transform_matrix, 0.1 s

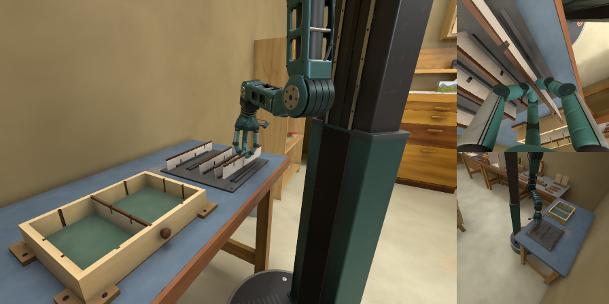R 125 -241 901, 14 15 -98, 24 95 18, 1, tips 0 -6 150, 12 7 152, -5 3 151. Base. Camera 357 485 1174, -22 -92 -33, -97 23 -1
matrix: -0.961 0.240 0.135 0.125 0.259 0.955 0.147 -0.241 -0.093 0.177 -0.980 0.901; gripper: 0.001; thumb: 0.000 -0.006 0.150; index: 0.012 0.007 0.152; middle: -0.005 0.003 0.151
base: 0.000 0.000 0.000

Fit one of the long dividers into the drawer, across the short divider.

matrix: -0.958 0.272 0.094 0.158 0.281 0.954 0.107 -0.237 -0.061 0.129 -0.990 0.923; gripper: 0.025; thumb: 0.000 0.015 0.136; index: -0.020 -0.011 0.126; middle: 0.022 -0.012 0.126
